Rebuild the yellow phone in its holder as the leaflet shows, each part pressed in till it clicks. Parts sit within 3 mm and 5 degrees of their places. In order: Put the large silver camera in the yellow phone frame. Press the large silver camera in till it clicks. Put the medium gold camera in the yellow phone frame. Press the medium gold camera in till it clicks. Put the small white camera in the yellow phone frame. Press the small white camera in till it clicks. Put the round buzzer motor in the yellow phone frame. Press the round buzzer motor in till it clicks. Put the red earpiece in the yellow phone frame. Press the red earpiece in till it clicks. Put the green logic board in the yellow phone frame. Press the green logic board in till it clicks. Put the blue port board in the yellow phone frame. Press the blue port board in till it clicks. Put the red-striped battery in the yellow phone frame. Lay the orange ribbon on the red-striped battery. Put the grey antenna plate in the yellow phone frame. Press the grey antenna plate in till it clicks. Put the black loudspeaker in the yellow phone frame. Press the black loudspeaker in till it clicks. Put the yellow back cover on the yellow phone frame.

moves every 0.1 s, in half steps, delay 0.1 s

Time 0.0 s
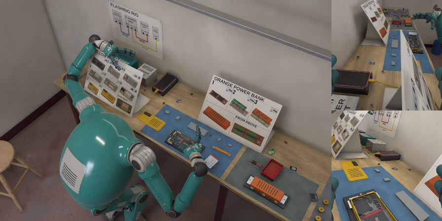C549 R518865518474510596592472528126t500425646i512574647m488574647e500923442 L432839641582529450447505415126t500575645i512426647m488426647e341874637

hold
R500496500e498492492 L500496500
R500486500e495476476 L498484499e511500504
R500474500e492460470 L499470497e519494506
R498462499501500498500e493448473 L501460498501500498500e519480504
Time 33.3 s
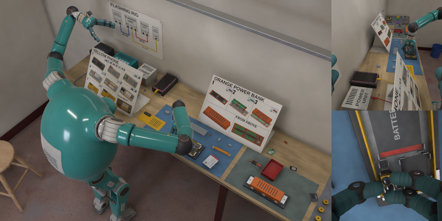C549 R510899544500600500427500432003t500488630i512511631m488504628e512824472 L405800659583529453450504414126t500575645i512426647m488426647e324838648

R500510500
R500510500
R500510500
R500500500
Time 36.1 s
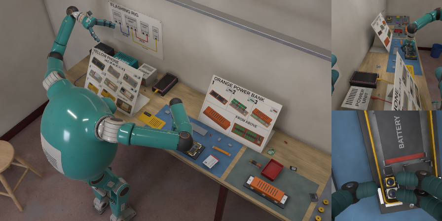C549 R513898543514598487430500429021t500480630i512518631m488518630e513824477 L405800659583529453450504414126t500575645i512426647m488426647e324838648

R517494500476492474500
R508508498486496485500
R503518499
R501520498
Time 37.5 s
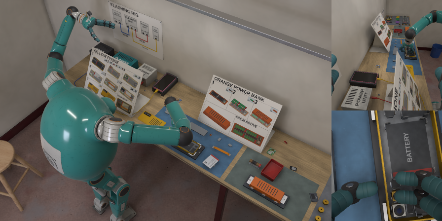C549 R517900543529592474433499425020t500480630i512518631m488517628e514828488 L405800659583529453450504414126t500575645i512426647m488426647e324838648

R499498502509504494500t500501500m500502505
R498482499520506492500
R499468497533512487500m500502504
R498460496546518483500m500500501
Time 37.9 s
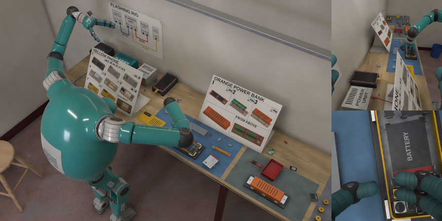C549 R517896543533593486430514430020t500481630i512517631m488519633e514825481 L405800659583529453450504414126t500575645i512426647m488426647e324838648

R496462495552518484500m500498499
R499464494552518487500m500498498
R498468496543514490500m500499498
R497474498528508495500
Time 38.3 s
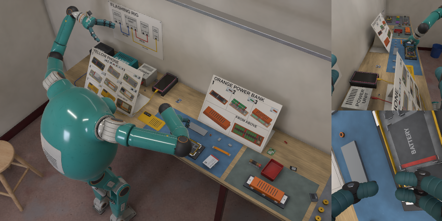C549 R516888543543589515425544450019t500481630i512517631m488517631e510818465 L405800659583529453450504414126t500575645i512426647m488426647e324838648

R500486500514504497500m500500499
hold
hold
hold
hold
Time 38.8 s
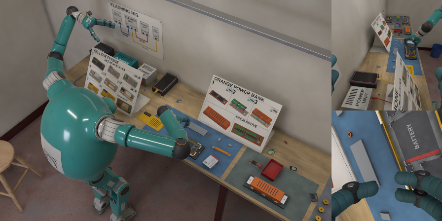C549 R516886543544588519425548455019t500481630i512517631m488517631e509817462 L405800659583529453450504414126t500575645i512426647m488426647e324838648

B500499506
B500498517
B500498530
B499497541
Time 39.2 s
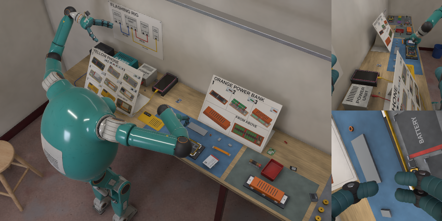C549 R516886547543588521427548452019t500481630i512517631m488517631e511817465 L401800659585529456453504412126t500575645i512426647m488426647e322838646

B499495550
B499494559
B500494566
B500494571
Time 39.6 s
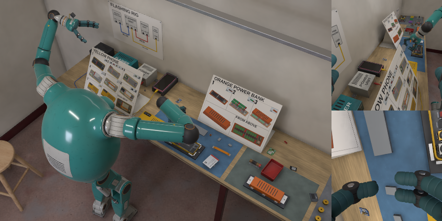C549 R511886570539588529437548439019t500481630i512517631m488517631e523817489 L377800658592529473470504405126t500575645i512426647m488426647e300838629

B500493574
B499493576
B499493575
B499493572
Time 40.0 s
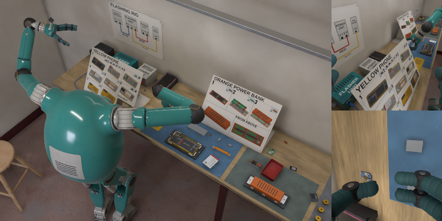C549 R502886592532588536451548427019t500481630i512517631m488517631e529817512 L352800652595529492490504401126t500575645i512426647m488426647e285838611

B500494567
B500495561
R500500500 B500495553
B499496543
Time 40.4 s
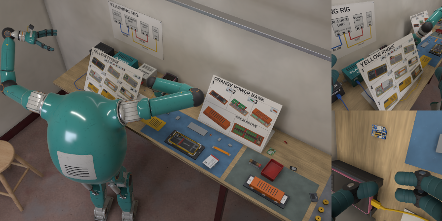C549 R487886614524588542468548418019t500481630i512517631m488517631e530817546 L328800639595529513512504401126t500575645i512426647m488426647e270838582

B499497532
B500498520
B500499509
hold
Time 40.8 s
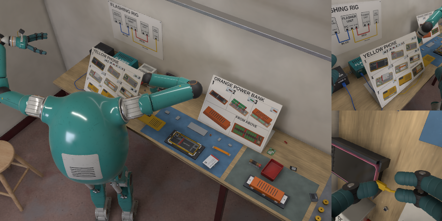C549 R481886620521588543473548416019t500481630i512517631m488517631e529817555 L321800634594529520519504402126t500575645i512426647m488426647e267838573

hold
hold
hold
hold
R510504514491510506500
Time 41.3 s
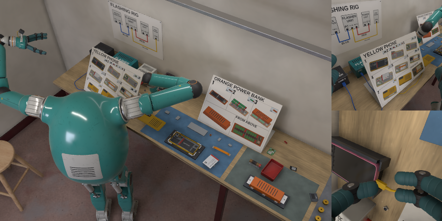C549 R481886620521588543473548416019t500481630i512517631m488517631e529817555 L321800634594529519519504402126t500575645i512426647m488426647e267838573

R516506529481520515500
R501504543474530521500
R475504548469536525500
R454506545467538523500
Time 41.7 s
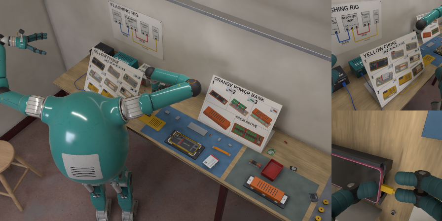C549 R482888627515595526453531417019t500481630i512517631m488517631e525820564 L321800634594529519519504402126t500575645i512426647m488426647e267838573

R442506540466540519500
R439508535465542515500
R442512530464540511500
R451514525469534508500
